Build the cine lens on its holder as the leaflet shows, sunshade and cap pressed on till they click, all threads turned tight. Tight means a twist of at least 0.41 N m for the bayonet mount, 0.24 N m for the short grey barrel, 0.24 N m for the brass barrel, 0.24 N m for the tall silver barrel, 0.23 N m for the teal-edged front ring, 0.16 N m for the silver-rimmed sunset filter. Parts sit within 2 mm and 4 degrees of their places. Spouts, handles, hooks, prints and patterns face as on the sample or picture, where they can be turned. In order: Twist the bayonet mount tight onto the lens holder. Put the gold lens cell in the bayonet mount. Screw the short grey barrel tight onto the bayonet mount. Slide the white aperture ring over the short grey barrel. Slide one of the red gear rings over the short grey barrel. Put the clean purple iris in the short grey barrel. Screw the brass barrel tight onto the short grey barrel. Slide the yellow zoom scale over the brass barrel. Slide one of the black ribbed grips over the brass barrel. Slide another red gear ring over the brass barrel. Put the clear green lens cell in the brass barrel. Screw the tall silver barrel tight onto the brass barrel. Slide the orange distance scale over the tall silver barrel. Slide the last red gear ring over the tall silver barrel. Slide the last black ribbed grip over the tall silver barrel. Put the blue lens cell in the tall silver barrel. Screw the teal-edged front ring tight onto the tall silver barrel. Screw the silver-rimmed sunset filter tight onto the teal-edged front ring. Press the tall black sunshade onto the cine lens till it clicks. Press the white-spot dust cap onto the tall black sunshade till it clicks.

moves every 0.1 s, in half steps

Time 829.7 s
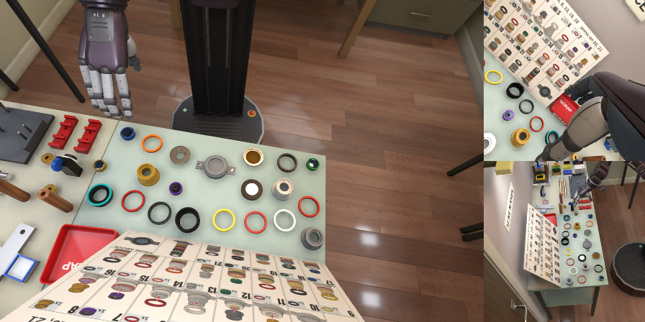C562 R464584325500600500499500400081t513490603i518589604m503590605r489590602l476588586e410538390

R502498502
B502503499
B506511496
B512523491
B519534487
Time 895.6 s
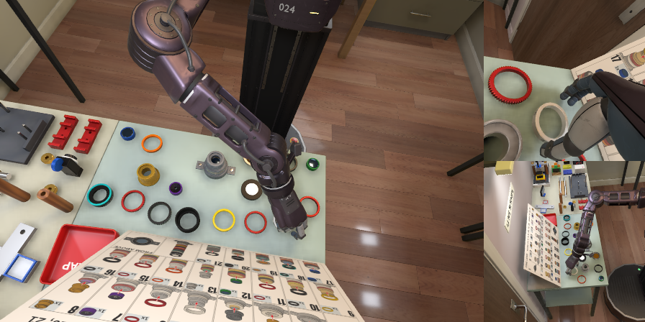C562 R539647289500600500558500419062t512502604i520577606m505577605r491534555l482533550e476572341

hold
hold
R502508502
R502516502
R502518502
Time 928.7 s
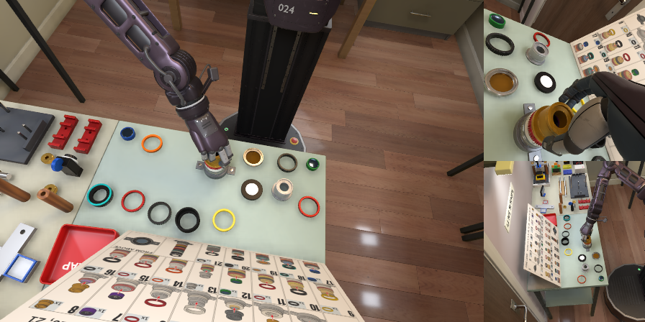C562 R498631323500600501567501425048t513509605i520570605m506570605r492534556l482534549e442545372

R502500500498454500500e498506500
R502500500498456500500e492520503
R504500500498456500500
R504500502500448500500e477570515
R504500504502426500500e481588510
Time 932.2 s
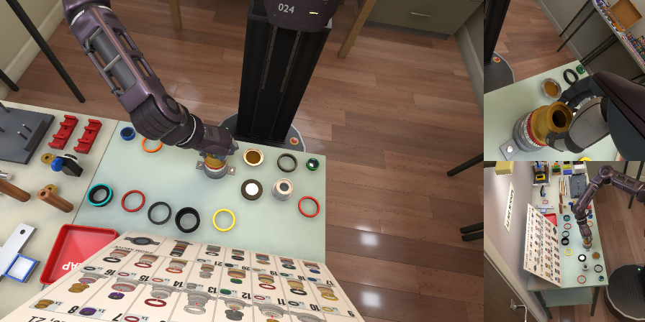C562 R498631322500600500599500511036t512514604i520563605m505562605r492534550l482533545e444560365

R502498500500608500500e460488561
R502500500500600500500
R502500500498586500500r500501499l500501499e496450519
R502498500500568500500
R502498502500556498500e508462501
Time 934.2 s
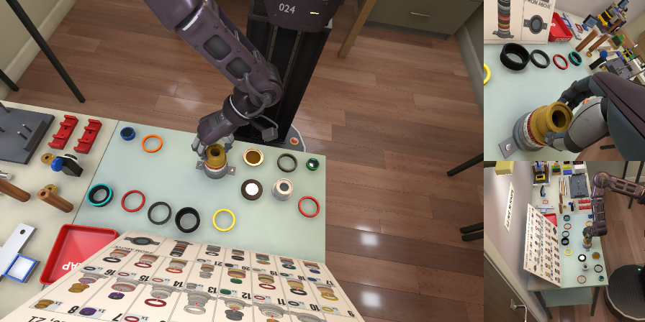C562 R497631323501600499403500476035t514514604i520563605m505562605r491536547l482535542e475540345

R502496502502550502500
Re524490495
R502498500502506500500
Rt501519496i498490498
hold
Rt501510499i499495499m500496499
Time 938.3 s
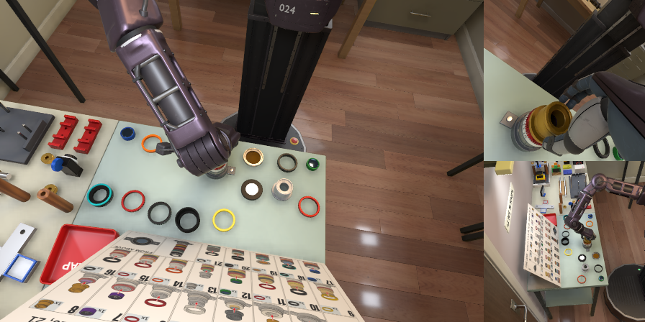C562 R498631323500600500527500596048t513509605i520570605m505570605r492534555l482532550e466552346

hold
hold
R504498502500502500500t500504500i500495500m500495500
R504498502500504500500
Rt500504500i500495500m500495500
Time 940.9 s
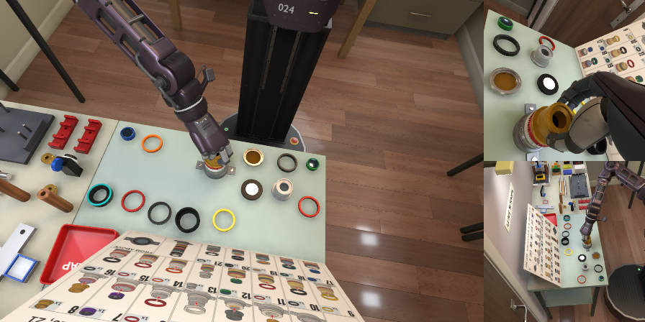C562 R498631322500600501566500424035t511514604i520563605m505562605r491535547l482535543e438553376

R500500502500594502500
R498498500500614500500
R500498500498620500500e522540457
R502498500498610500500e539518433
R504498502498596500500e551484418
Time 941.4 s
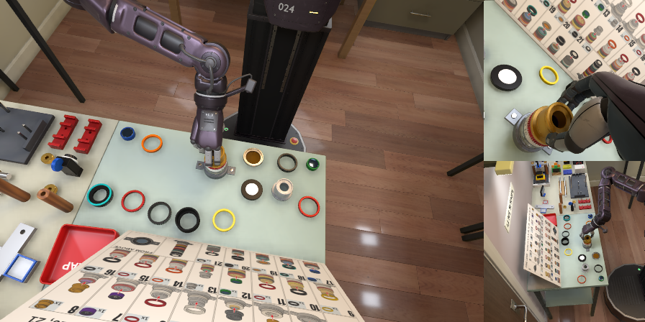C562 R497631323501600500483500401035t511514604i521563605m505562605r491535547l482535543e439567371

R506500501502590500500t505519496i498491499m500491497r500501499
R504500502502596502500e622372384
R500498502502610504500e649362389
R498496502501618506500e646394416
R500498502500616504500e619442445
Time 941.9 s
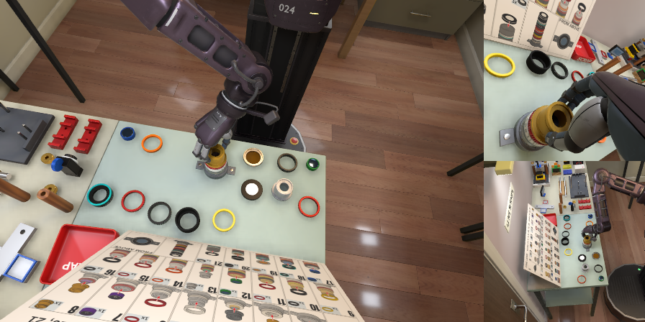C562 R497631323501600500421501439035t513515604i520564605m505563605r491536547l482535543e465544348

R500498502502602502500e599458463
R502498502502582502500e578462477
R502496500502550502500
R502498500500522502500
Re508494499
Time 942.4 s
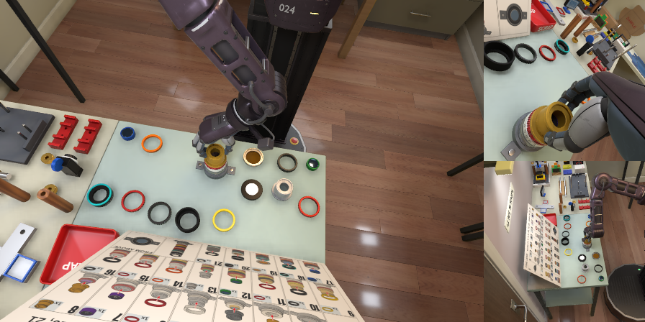C562 R497631323500600500400500492035t514514604i520563605m505562605r491536547l482535543e481538343

hold
hold
hold
Rt501509499i499495499m500496499
R502498500500498500500t500501500i500500501m500499500
Rt500498500i500502500m500502500
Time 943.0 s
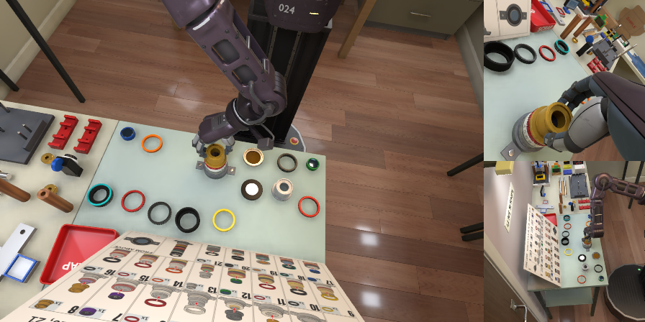C562 R497631323500600500400500491038t513513605i520564606m505562605r491536547l482535543e481537343

R502498500500494500500t500496500i500504500m500504500
R502498500500472500500t500495500i500506500m500507500r500500501l500500501
R502498500500444500500i500505500m500507500r500497503l501498502
R500500502500414500500t500499500m501504500r500499504l500498504
R502500502500394500500r500499503l500499503e448492526
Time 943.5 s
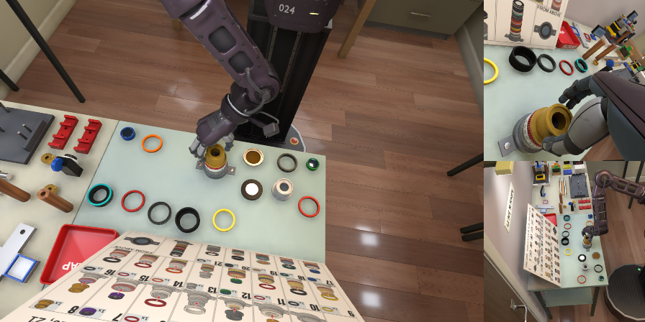C562 R497631322500600500413500451049t513508605i520570606m505570605r491534550l482533546e479535345

R502500502500382500500t499501500r500500505l500500502e412512540
R504498502500382500500l501500501e381530557
R502498500500382500500r500500504l501500501e371542574
R502498500498380500500r500500502l500500501e373544590
R502500500498380500500l500500501e392540594
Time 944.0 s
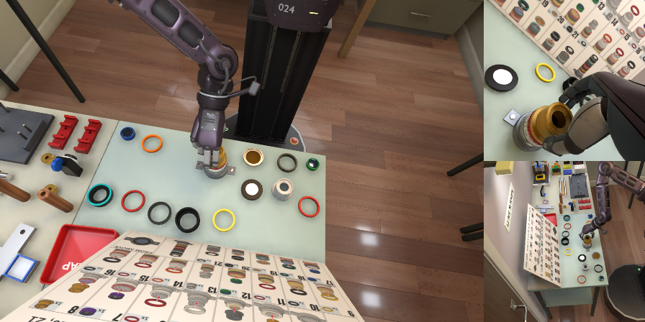C562 R497631323500600501493501400049t512509605i520570606m506570605r492534555l482533548e453541359

R502500500498384500500i500499500l500500501e417534586
R502498498500402498500l500500501e445522564
R502498498500424498500l500500501e472512537
R504498498500440498500l500500501
R502498500500444500500l501500501
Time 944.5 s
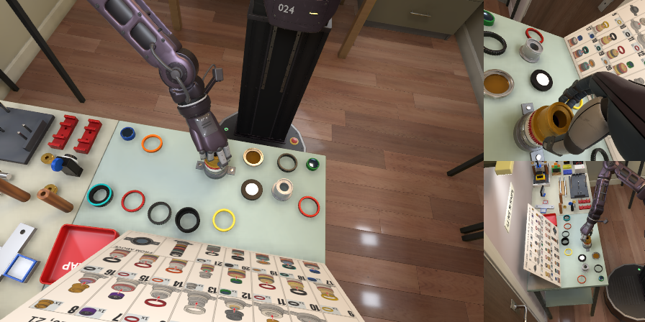C562 R498631323500600501560501420048t512509605i520569606m506570605r492534555l482533549e442546372

R502498500500448500500
R502500498498452500500e496508500
R502500498498456500500e492520503
R504500500500458500500
R504500504500458500500
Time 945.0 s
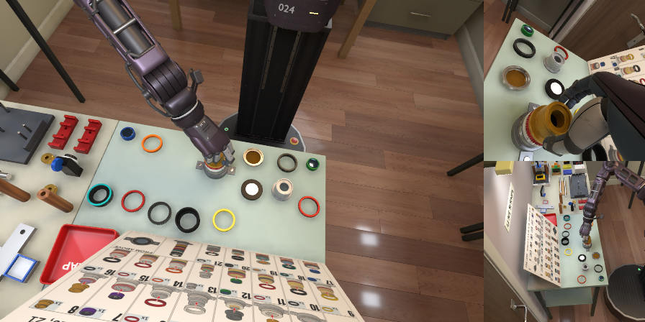C562 R497631322499600500583501445048t512509605i520569606m506570605r492534555l482533550e441549372

R504498504500454500500e481562512
R502498504500444500500
R502498502500440498500
R504500502500458498500
hold
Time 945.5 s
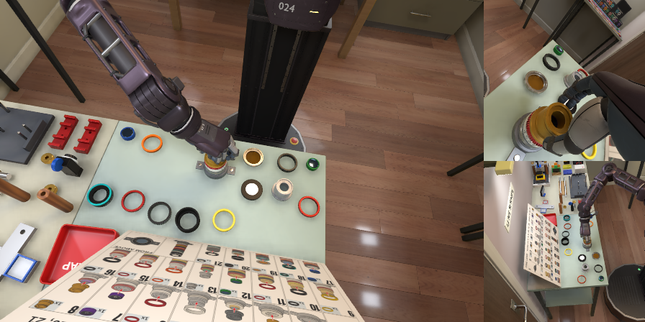C562 R498631322501600500599500484048t512509605i520569606m506570605r492534555l482533550e439560372

hold
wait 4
R500500500
hold
hold
R502500502
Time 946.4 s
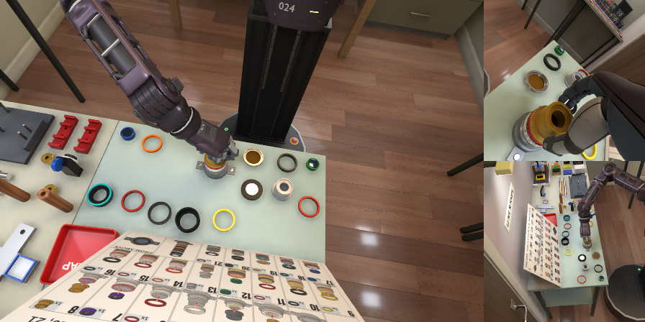C562 R498631322500600500599500484048t512509605i520569606m506570605r492534555l482533550e439560372

hold
Rt500505500i500496500m500495500
hold
R502498502500502500500t500505500i500495500m500495500
Rt500504500i500495500m500495500
Rt500499500i500494500m500495500
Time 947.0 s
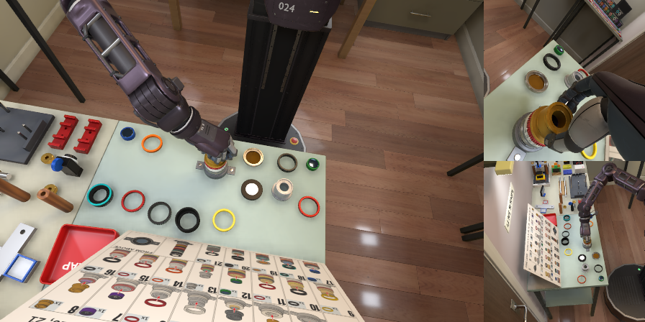C562 R498631322501600500599500483039t512513605i520564606m506564606r492534555l482533550e439560372

Rt500501500i500498500m500499500
Rt501506499i500497499m500498499r500500499
Rt501512498i500495498m500497498r500500497l500500498
R502500500500506500500t501512498m500496499
R502500500500530502500t501512498i499493499m500495499
R500498502500554502500r500500498l501500498e488482523
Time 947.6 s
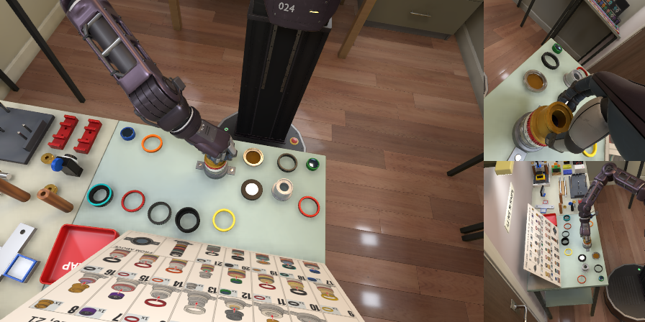C562 R498632322500600501597500476037t512514604i520563605m506563605r492534553l482533548e439560373

R500498502498566502500m499495499r500500498
R500498502498566500500t502507499i499495499m499496499r500500498l501501498e492478519
R502498502500564500500i499494499r500500498l500500498
R502500502502568498500m500496499r500500498l500500498
R502500502500576500500t501508499m500495499r500501498l500500498
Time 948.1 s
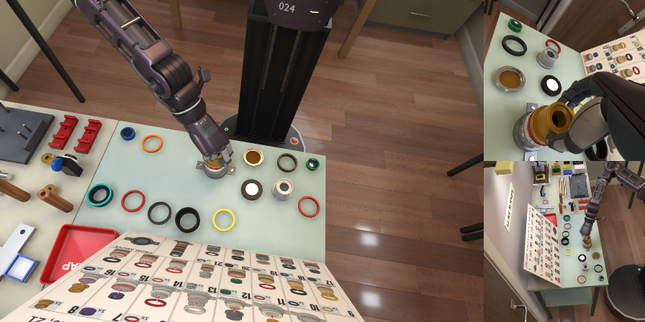C562 R498631322500600501571501430037t512514604i520563605m505563605r492534550l482533545e437556377

R500500502500584500500t502510499l500501499
R500498500498596500500t502511499i499493499m500494499r500501498l500501499
R500498500498608500500e518538466
R500498500498608500500r500501499l500501499
R500498500500596500500e539510435
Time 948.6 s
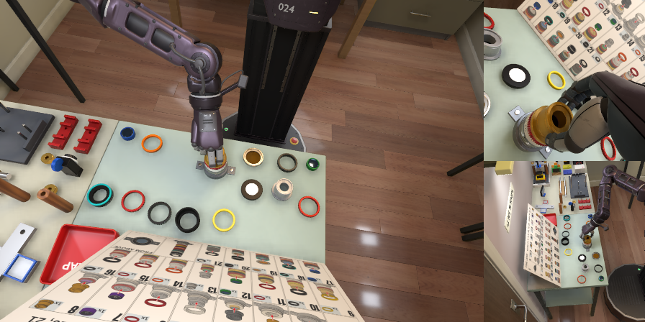C562 R497631323501600500500500400037t511514604i520563605m505563605r492535548l482534543e438566373

R500498500500568502500e538498444
R500498500500536502500t505511498r499501499
hold
Rt508512498
hold
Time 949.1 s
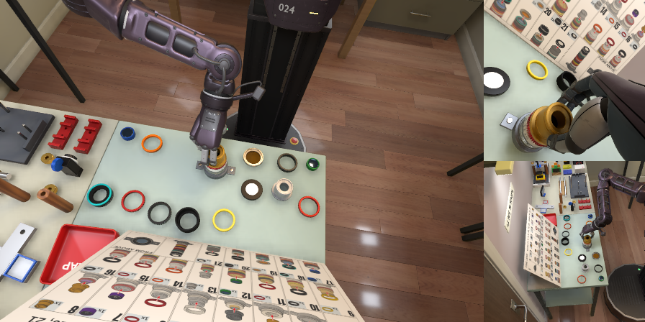C562 R497631322500600500470500405036t510513604i520563605m505562605r491536547l482535543e443566366

R502498502500504500500e504492496
R504500502500520500500
R506500501502542500500
R506500501502568500500e603380408
R502498502500584502500e621378410
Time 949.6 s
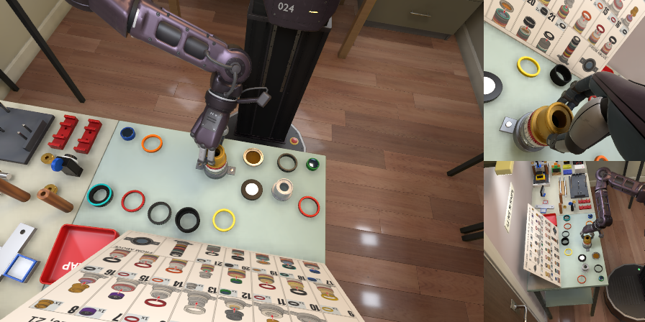C562 R498632323501600500449501414036t510514604i520563605m505563605r491536547l482535543e452555357

R498498502500582504500t508511499e609416434
R498498502500568502500e572458462
R498498504500540500500
R500498502500518500500
hold
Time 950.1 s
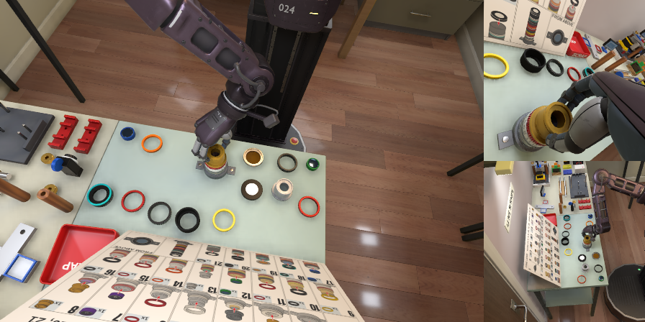C562 R497631323501600500416500446036t511513604i520562605m505562605r491536547l482535543e467544347

hold
R504498500500502500500t508516497i498492498m500495498e510490497
R502498500500504500500t509525494i498488498m500491497r500500501l500500501e516486496
Rt509532490i498484496m500487495
R502498500500506500500t509533489
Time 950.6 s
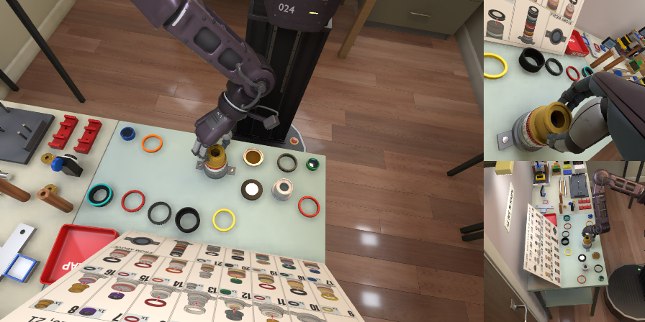C562 R497631323500600500415500447035t511514604i520562605m505561605r491536548l481535543e470542347

R502498500500522500500i497482495m499486495r500500499e525490491
R502498500500540500500t510533489l500500499e547476485
R504498500500552502500e559468484
R502498500500552500500e549484487
R502498500500536500500
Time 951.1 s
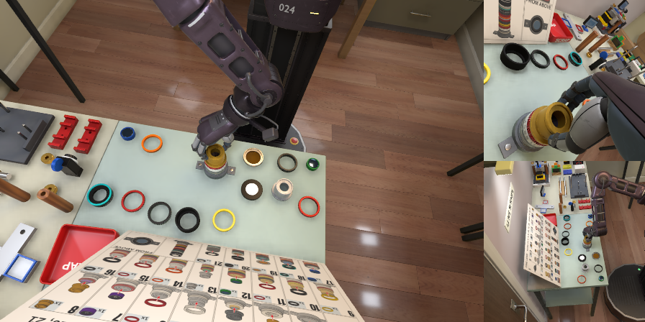C562 R497631323500600500404500473034t507515604i520562605m505561605r491536547l481535543e479538344

R502498502500518500500t515533489
hold
Rt519533489
hold
hold
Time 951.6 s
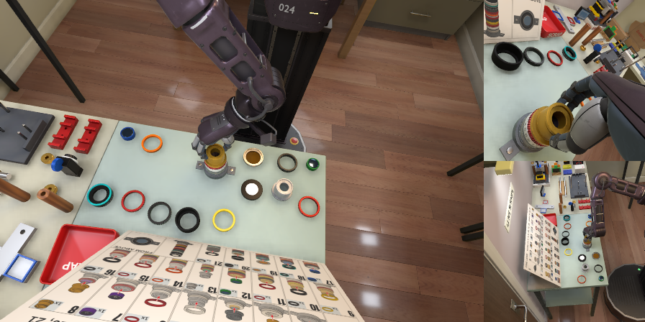C562 R497631323500600500402500480034t509515604i520561605m505561605r491536547l481535543e480538344

R500498502t513526493i498487497m500489496
R500496502t503509499i499496499m500496499
R500494502t497499500i500501500m500501500
R502490502t497497499i499504500m500503500
R502482502t499496499i499505500m500505500e505482506
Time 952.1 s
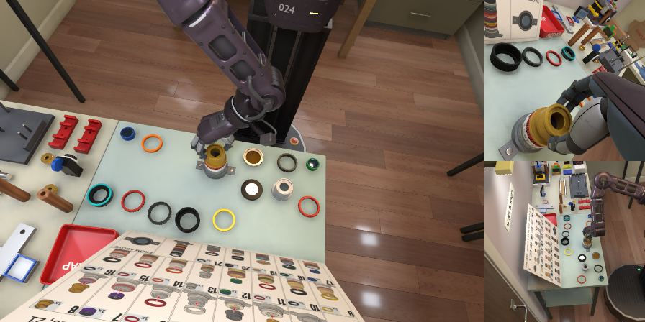C562 R497630323500600500402500481040t507511604i520564605m505564605r491536547l481535543e479537344

R502476502t502486499i499516500m500515500r500499504l501499503e511472509
R502466504t504488500i500512500m500512500r500499503e515460512
R502456500500496500500t504493501r500498506l501498505e508456519
R505446489500478500500t503500501r500500503l500500503
R507438475500454500500r500500503l500500503
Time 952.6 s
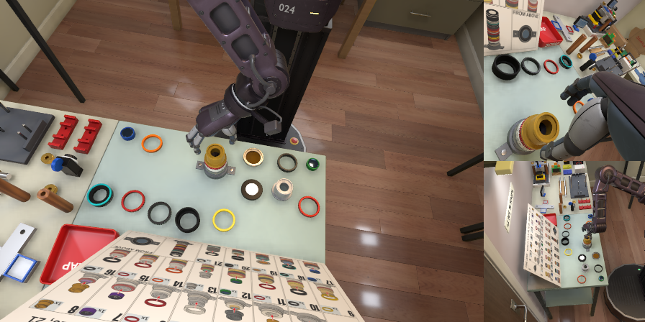C562 R497622322500600500403500476064t511500604i520577605m505576605r491534552l482533547e481528348

R509428457500432500500r500500502
R512424442500422500500t501501500
R515424432500416500500e445478546
R518426430500414500500r500500501l500500501e422510541
R517434430498414500500e407544532
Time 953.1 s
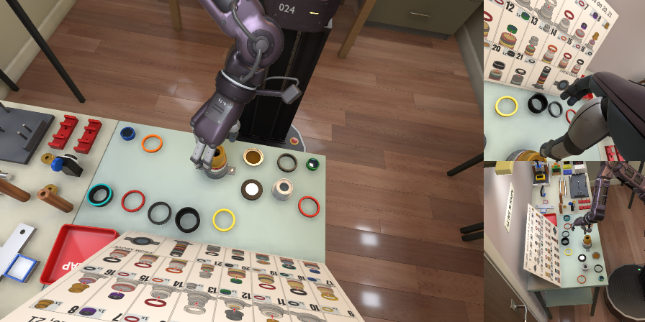C562 R501603307501600501441501419062t512502605i520577605m505576605r491534555l482534549e470521358

R513442430498414500500e416554525
R511454434498416500500l501499500e442542520
R513464438498416500500
R514486446500416500500l501499500
R511510455500416500500
